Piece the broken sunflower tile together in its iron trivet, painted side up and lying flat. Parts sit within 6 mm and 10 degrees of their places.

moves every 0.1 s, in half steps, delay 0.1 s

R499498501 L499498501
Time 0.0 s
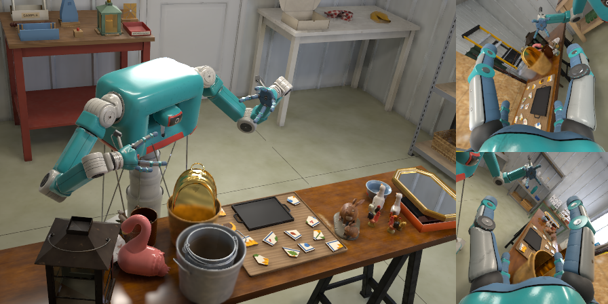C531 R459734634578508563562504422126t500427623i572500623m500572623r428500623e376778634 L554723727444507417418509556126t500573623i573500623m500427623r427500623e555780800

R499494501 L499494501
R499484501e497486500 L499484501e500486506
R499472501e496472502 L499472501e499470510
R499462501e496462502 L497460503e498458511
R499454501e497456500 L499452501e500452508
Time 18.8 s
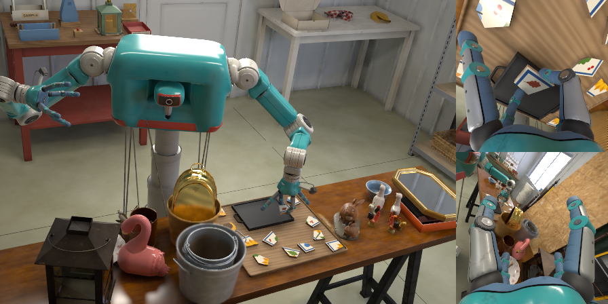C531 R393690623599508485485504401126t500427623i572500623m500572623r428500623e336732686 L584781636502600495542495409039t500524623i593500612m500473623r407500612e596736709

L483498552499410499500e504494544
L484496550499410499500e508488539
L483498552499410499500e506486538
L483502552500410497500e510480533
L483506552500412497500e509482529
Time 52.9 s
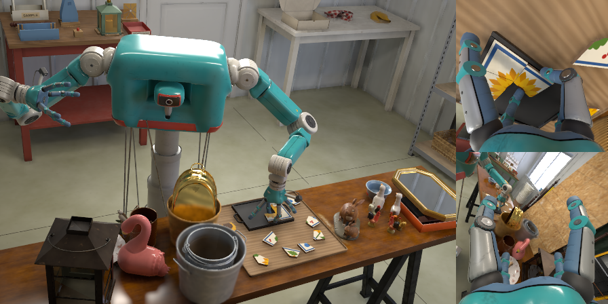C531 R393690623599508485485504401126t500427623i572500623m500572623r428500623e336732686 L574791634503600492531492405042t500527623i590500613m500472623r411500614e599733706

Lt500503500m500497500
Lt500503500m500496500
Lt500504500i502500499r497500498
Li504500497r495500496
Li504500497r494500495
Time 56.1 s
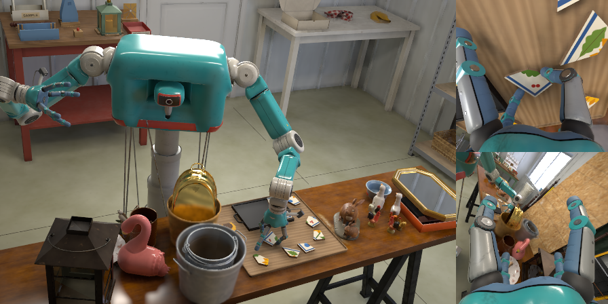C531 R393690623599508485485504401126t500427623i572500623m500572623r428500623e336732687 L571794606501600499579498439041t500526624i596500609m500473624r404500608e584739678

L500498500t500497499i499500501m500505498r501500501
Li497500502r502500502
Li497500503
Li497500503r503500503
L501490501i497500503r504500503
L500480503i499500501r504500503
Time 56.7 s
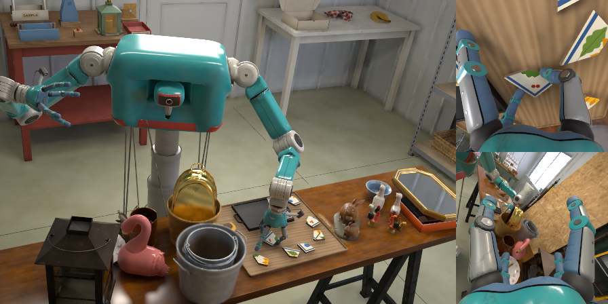C531 R393690623599508485485504401126t500427623i572500623m500572623r428500623e336732687 L571794606501600499579498439039t500526624i594500611m500473623r406500610e584739678

L494468513501504501500
L483462528501510501500
L470460551502520504500
L457460575503528505500e535488545
L451466588504532504500e539482546
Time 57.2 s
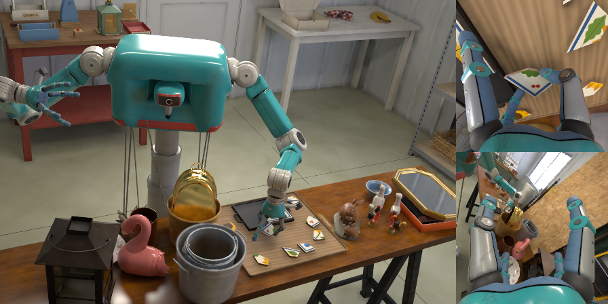C531 R393690623599508485485505401126t500427623i572500623m500572623r428500623e336732687 L567786612500600500574500433039t500526624i592500612m500473623r410500613e587738682

L448474591506532503500e539476540
L447488592504532504500e530482538
L448500591504532504500e516496539
L455512580504530504500
L462520566506524503500
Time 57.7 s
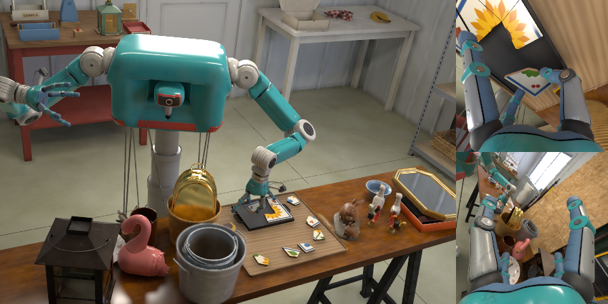C531 R393690623599508485485505401126t500427623i572500623m500572623r428500623e336732686 L553782636498600504550504414039t500526624i592500612m500473623r410500613e596734694

L474526544504516501500
L484526524501510501500
L493516510501504501500
hold
hold
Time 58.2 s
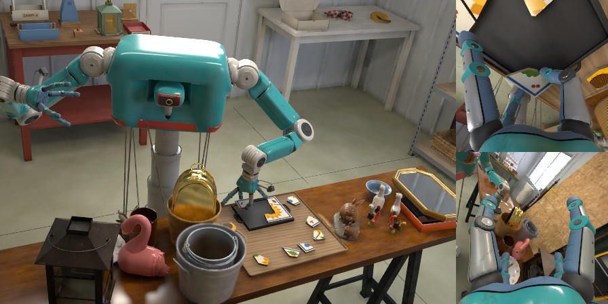C531 R393690623599508485485504401126t500427623i572500623m500572623r428500623e336732686 L547788647497600507538508408039t500526624i592500612m500473623r410500613e595736699

hold
hold
L500498500497500497500
L501500499496498496500
L501504499
L500508500
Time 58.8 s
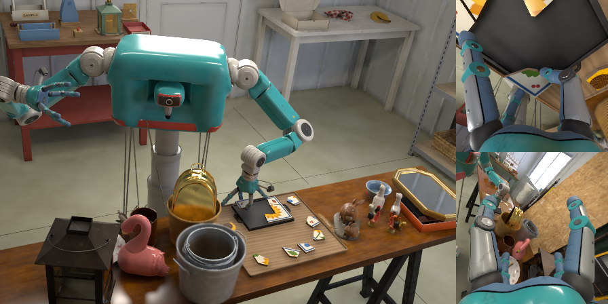C531 R393690623599508485485504401126t500427623i572500623m500572623r428500623e336732686 L547789646499600506538506408039t500526624i592500612m500473623r410500613e595737699

L500512500
L500512500
L497506500
L496502502
hold
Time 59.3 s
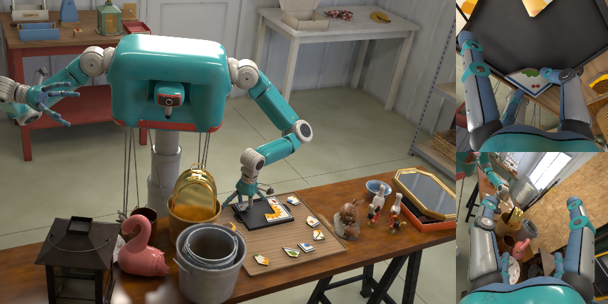C531 R393690623599508485485504401126t500427623i572500623m500572623r428500623e336732686 L547792646499600505539506408039t500526624i592500612m500473623r410500613e594738700

hold
Lm500503499
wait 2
Lt500498499m500502500
Lt500501500m500501500
Lt500502500m500499500
Lt500503500m500497500
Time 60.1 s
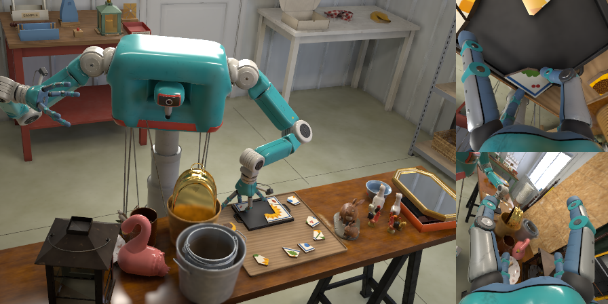C531 R393690623599508485485504401126t500427623i572500623m500572623r428500623e336732686 L547792646499600506539506408041t500527624i592500612m500473623r410500613e594738699

Lt500504500m500495500
Lt500503500m500496500
hold
Lt500501500r499500499
Li502500498m500501500r497500498
Li503500497m500501500r495500497
Lt500499499i503500497r496500497
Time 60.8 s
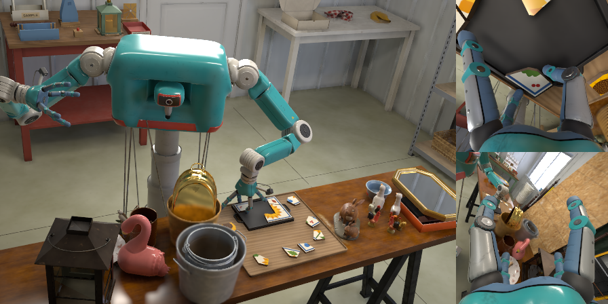C531 R393690623599508485485504401126t500427623i572500623m500572623r428500623e336732686 L547792646499600505539505408049t500532624i593500612m500469623r408500612e594738699

Lr498500498
Lr498500498
L499496501
L497496506
L496496507r497500497
L498498509
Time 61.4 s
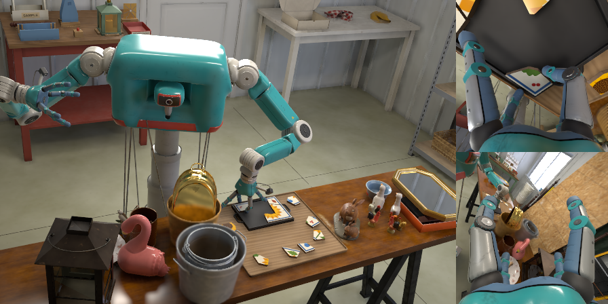C531 R393690623599508485485504401126t500427623i572500623m500572623r428500623e336732686 L546792647499600505539505408048t500531623i592500612m500470623r406500610e594738700

L499496504
L500492500r498500498
L500486500
L500480500
L508472497500496500500
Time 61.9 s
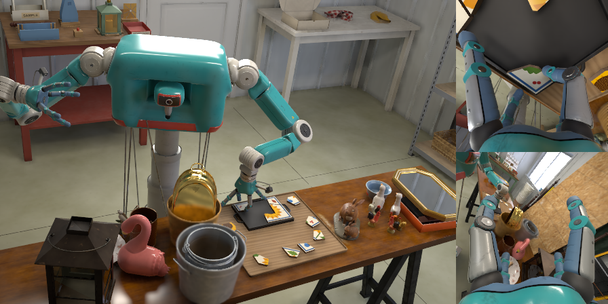C531 R393690623599508485485504401126t500427623i572500623m500572623r428500623e336732686 L546790647499600505539505408048t500531623i592500612m500470623r406500611e594738700

L521466492499490499500
L544464481497478500500
L573466466497464500500
L593474460499454499500
L601488456499450499500
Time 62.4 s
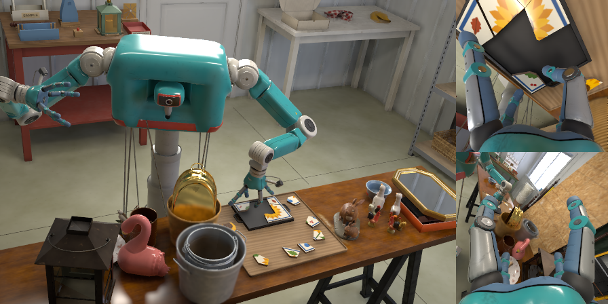C531 R393690623599508485485504401126t500427623i572500623m500572623r428500623e336732686 L556782643498600504553504416048t500531623i592500612m500470623r406500611e599733701

L602496455497448497500e509488508
L602498455497448497500e503494500
L602502455497448497500
L601508453497448497500
L601514453498448496500
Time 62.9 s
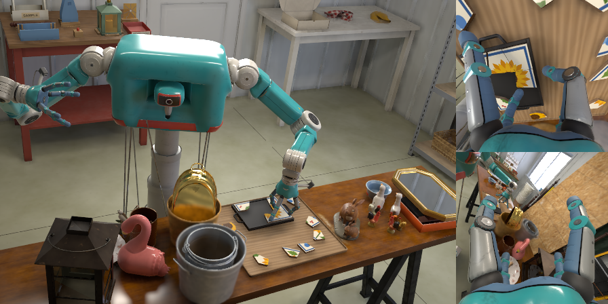C531 R393690623599508485485504401126t500427623i572500623m500572623r428500623e336732687 L584781630498600501587502451048t500531623i592500612m500470623r406500611e601729702

L601520453498450496500
L594522458498452496500
L583522464500458497500
L562524473499468499500
L539528484499480499500
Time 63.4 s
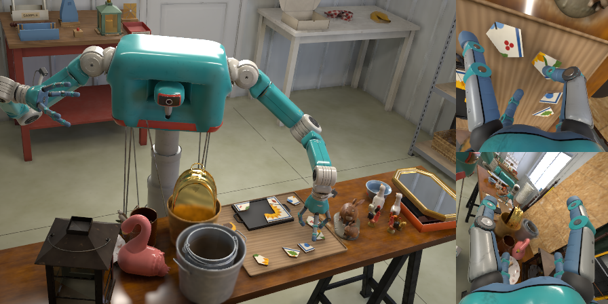C531 R393690623599508485484504401126t500427623i572500623m500572623r428500623e336732687 L610786619500600499600500495048t500531623i592500612m500470623r406500611e600728691

L519522493500490497500
L507508498
hold
hold
hold
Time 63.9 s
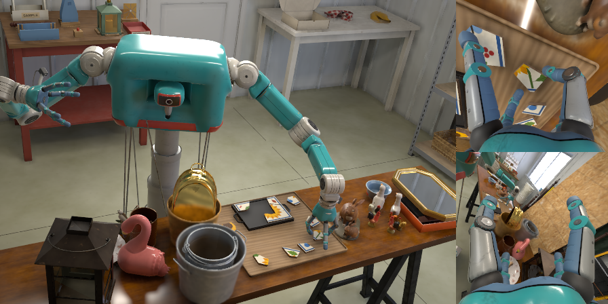C531 R393690623599508485485504401126t500427623i572500623m500572623r428500623e336732687 L615791616501600499600499505048t500531623i592500612m500470623r406500611e598729687

hold
L500504503t500496500i504500496m500505500
L499510504
L497512503t500496500m500505500
L499508501t500496500m500505500
Lt500496500m500505500
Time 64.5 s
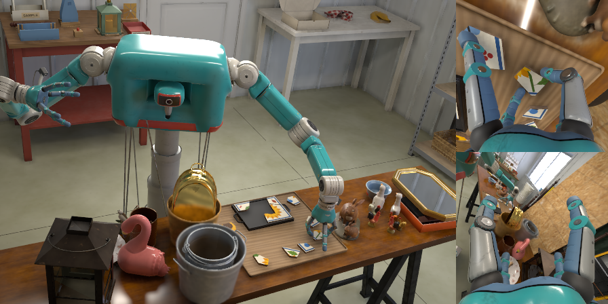C531 R393690623599508485485504401126t500427623i572500623m500572623r428500623e336732687 L615793617501600499600499504039t500526623i592500612m500474623r406500611e598729688

Lt500496500m500505500
Lt500499500m500501500
Lt500498499i503500498m500504498r499500499
Li502500498
Lt500497499i501500499m500505498r501500500
L500490503i499500500m500504499
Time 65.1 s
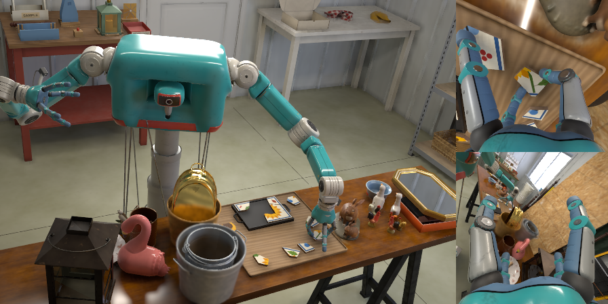C531 R393690623599508485485504401126t500427623i572500623m500572623r428500623e336732687 L615794617501600499600499504034t500524623i594500611m500477623r407500611e597730687

L497480503500502500500i497500502
L486470509500514500500i497500503
L470462519500528500500
L442460534500554500500e515496546
L418462550500578500500i500500499r497500497
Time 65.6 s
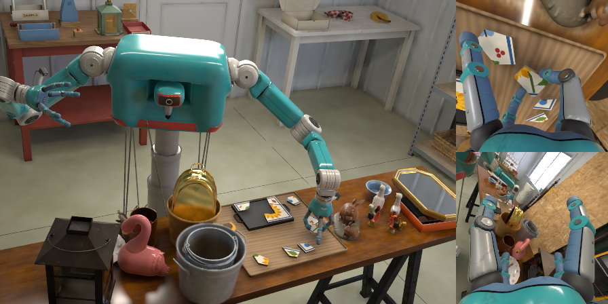C531 R393690623599508485485505401126t500427623i572500623m500572623r428500623e336732687 L610787619501600499599499488034t500524623i591500613m500477623r411500614e600728691

L404466559501590501500
L400474561501594501500
L400486561501596501500
L400494561501596501500
L398500559501596501500
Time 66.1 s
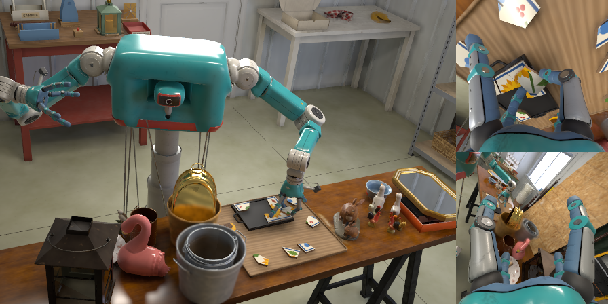C531 R393690623599508485485504401126t500427623i572500623m500572623r428500623e336732687 L584781635501600499555499417034t500524623i588500615m500477623r411500615e605724705

L400506558499594501500
L412514553500582503500
L427520545501568501500
L451524528500546500500
L473526516500526500500
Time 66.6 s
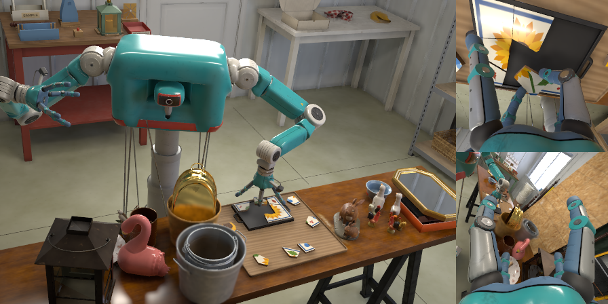C531 R393690623599508485485504401126t500427623i572500623m500572623r428500623e336732687 L561786649501600499482499402034t500524623i588500615m500477623r411500615e605723706

L489516506
L497504503500502503500
hold
L501496501500500500500
hold
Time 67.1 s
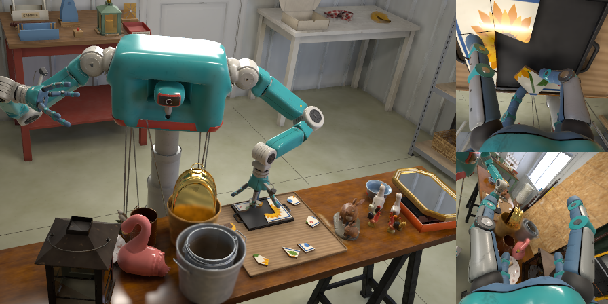C531 R393690623599508485485504401126t500427623i572500623m500572623r428500623e336732687 L558789650500600499474499403034t500524623i588500615m500477623r411500615e604725706

hold
L500498500
hold
L500498500
L501498499499500499500
L503500497497500497500
L501504499
L500508500
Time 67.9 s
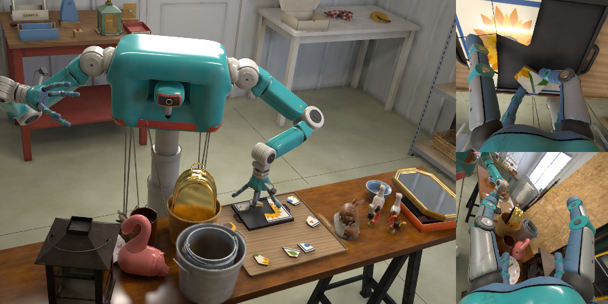C531 R393690623599508485485504401126t500427623i572500623m500572623r428500623e336732687 L559789650502600498474498403034t500524623i588500615m500477623r411500615e604725706

L500512500
L499512501
L497508503
hold
L499498501
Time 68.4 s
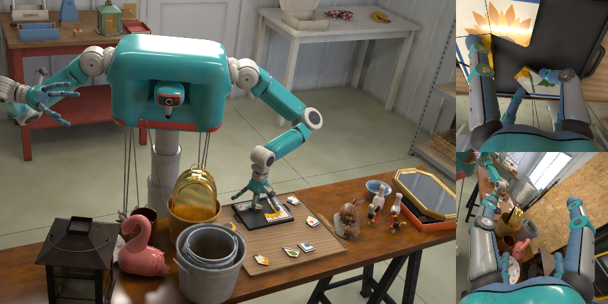C531 R393690623599508485485504401126t500427623i572500623m500572623r428500623e336732687 L558792650502600498474498403034t500524623i588500615m500477623r411500615e603727707

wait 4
Lt500498500i502500498m500502500r498500498
Lt500501500i501500500m500501500r499500500
Lt500502500m500499500
Lt500503500i501500499m500497500r499500499
Lt500503500
Lt500501500m500496500
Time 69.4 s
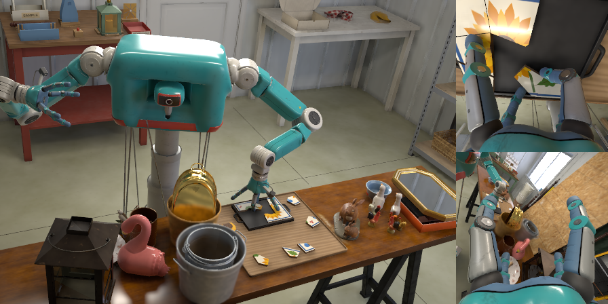C531 R393690623599508485485504401126t500427623i572500623m500572623r428500623e336732687 L558792650502600498474498403039t500527623i588500615m500475624r411500615e603727707

Li505500496r495500497
Li506500495r494500495
Li506500495r495500495
Li504500496r497500497
Li503500498
Lr494500495
Li501500499
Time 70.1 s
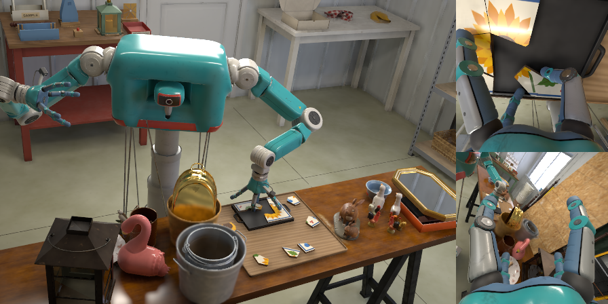C531 R393690623599508485485504401126t500427623i572500623m500572623r428500623e336732687 L558792650502600498474499403042t500527623i595500609m500472624r408500612e603727707

L500498503r497500497
L500496506r498500498
L500496506
L502498504r497500497
L500496503
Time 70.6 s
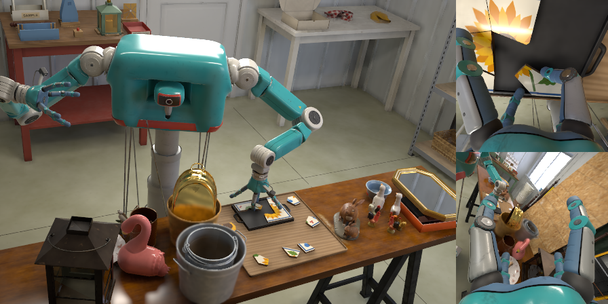C531 R393690623599508485485504401126t500427623i572500623m500572623r428500623e336732687 L558792650502600498474498403042t500527623i596500609m500472624r406500610e603727707

L500492500
L500486500e500502503
L500480500
L499482501
hold
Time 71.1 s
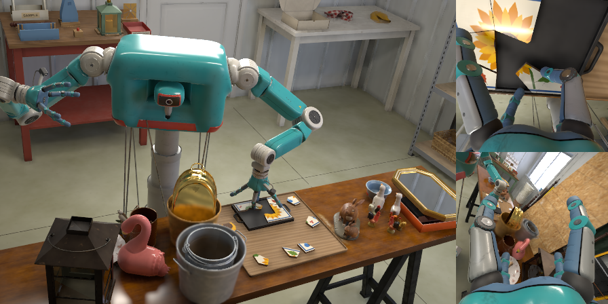C531 R393690623599508485485505401126t500427623i572500623m500572623r428500623e336732686 L558790651502600498474499403042t500527623i596500608m500472624r405500610e603726707

hold
hold
L506482487500498500500t500504500m500497500
L517466467
L532464437500496500500
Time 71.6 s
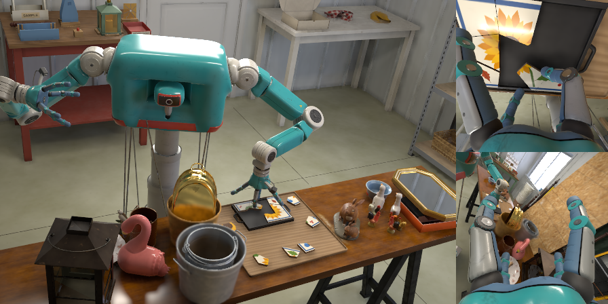C531 R393690623599508485485504401126t500427623i572500623m500572623r428500623e336732686 L559786649502600498475499403045t500529623i596500608m500471624r405500610e604725707

L545470411500494500500
L551480398500492500500
L552492394500492500500
L551502392500492500500
L551508392500492500500
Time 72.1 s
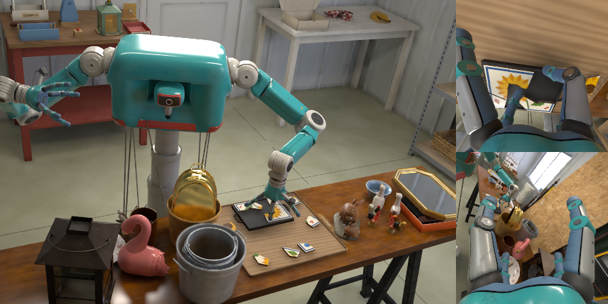C531 R393690623599508485484504401126t500427623i572500623m500572623r428500623e336732687 L572781623501600499481499402049t500531623i596500608m500469624r405500610e603723692

L554516392499492501500
L554522395497492500500
L547524408499494499500
L540524423499494499500
L527526449499496499500
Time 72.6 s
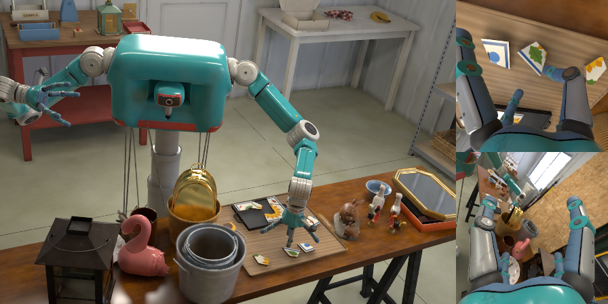C531 R393690623599508485484504401126t500427623i572500623m500572623r428500623e336732687 L585786595500600499488499401049t500531623i596500608m500469624r405500610e593723670

L516526474
L508516491
L503504497
hold
hold
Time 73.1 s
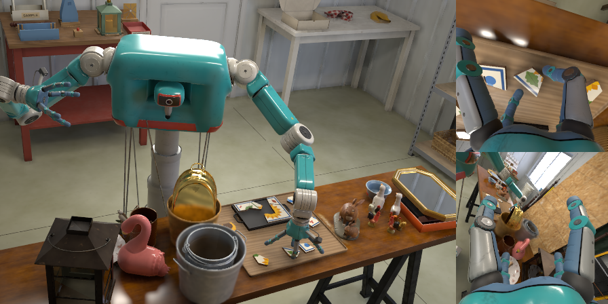C531 R393690623599508485485505401126t500427623i572500623m500572623r428500623e336732687 L588791590501600499489499401049t500531623i596500608m500469624r405500610e587723662

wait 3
L499502504500498500500t500495500m500506500r498500498
L499508504
L499510504t500495500m500507500
L499506501t500495500m500507499r498500498
Lt500495500m500507499
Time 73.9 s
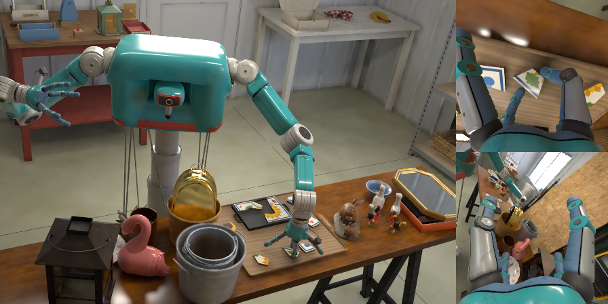C531 R393690623599508485485504401126t500427623i572500623m500572623r428500623e336732686 L588793590501600499490499401039t500527623i596500608m500474624r406500610e587724662

L500498500t500495500m500504500
Lt500498499i499500501m500505498r498500499
Li498500502r499500499
Lr501500500
L500496503i497500503r502500502
L500488503t500497499i496500503m500503499r503500503
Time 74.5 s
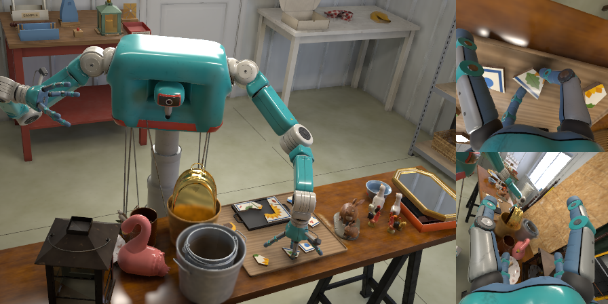C531 R393690623599508485485504401126t500427623i572500623m500572623r428500623e336732686 L588793590501600499490499401034t500525623i595500610m500477623r406500610e586724662

L500480503
L495470514503496500500i497500502r501500501
L489464536503490500500e526502534
L478460569503482500500e540508566
L467460600503474500500
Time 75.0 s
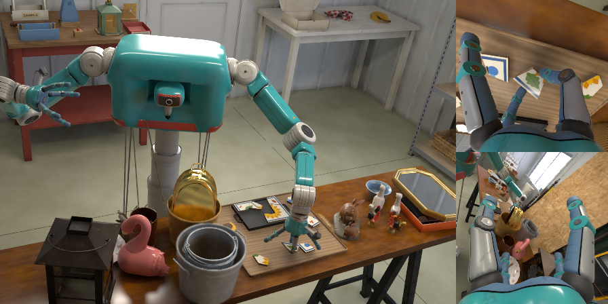C531 R393690622599508485485505401126t500427623i572500623m500572623r428500623e336732686 L587788594501600500493500400034t500525623i590500613m500477623r408500613e590724666

L462464614506468500500
L461470618507466501500
L461482618506466503500
L460492620506468503500e520508588
L460500620507468501500
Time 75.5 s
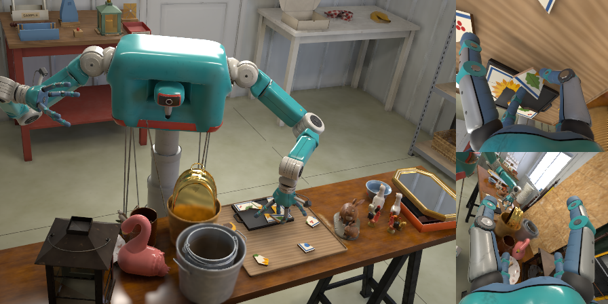C531 R393690623599508485485505401126t500427623i572500623m500572623r428500623e336732687 L577780623500600503522503402034t500525623i590500613m500477623r408500612e602724690

L461506615507468501500
L464514602504470501500
L472520585503476503500
L480524558503484503500
L488526532501492501500
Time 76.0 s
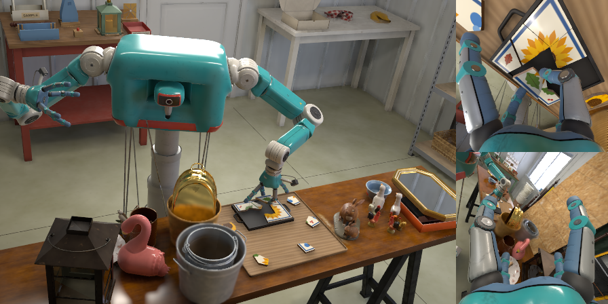C531 R393690623599507485485504401126t500427623i572500623m500572623r428500623e336732686 L567784652498600507548507412034t500525623i590500613m500477623r408500612e604725712

L495516514501496501500
L499504504
hold
hold
L500498500
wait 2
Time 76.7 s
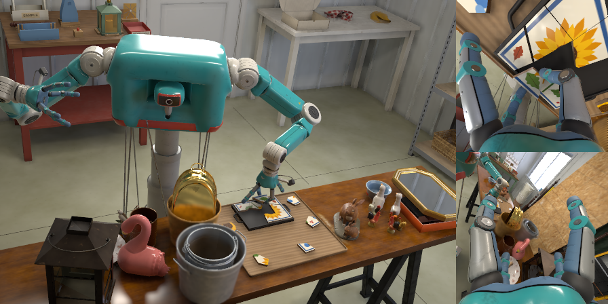C531 R393690623599508485485504401126t500427623i572500623m500572623r428500623e336732687 L566788657496600508551509415034t500525623i590500613m500477623r408500612e603727716

L500506500494502497500
L503512500491502498500
L501514501
L500514500499500499500
L497508500
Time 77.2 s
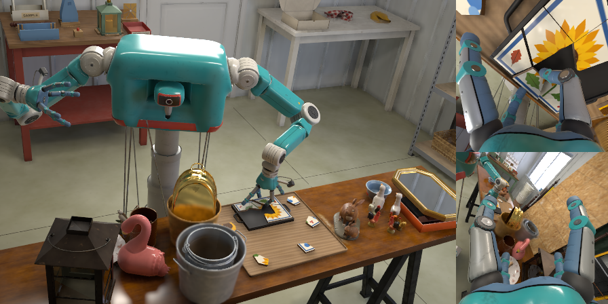C531 R393690623599508485485504401126t500427623i572500623m500572623r428500623e336732687 L566791657497600504551505414034t500525623i590500613m500477623r408500612e603727718

L497502500
hold
hold
L500498500
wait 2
Lt500498499m500502499
Lt500501500m500501500
Lt500502500m500498500
Lt500503500m500497500
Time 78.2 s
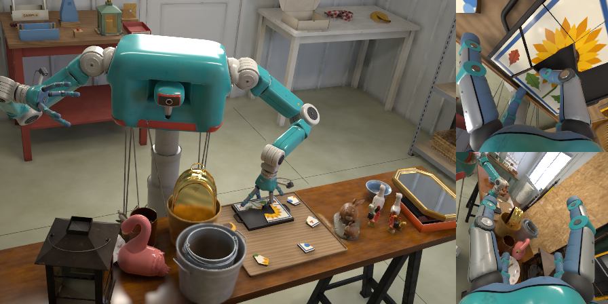C531 R393690623599508485485504401126t500427623i572500623m500572623r428500623e336732687 L566792656498600504550505414035t500525623i590500613m500477623r408500612e602728717

Lt500503500m500496500
Lt500502500i502500499m500496500r499500499
Li504500497r497500498
Li504500497r497500497
Lt500499500i503500497r496500497
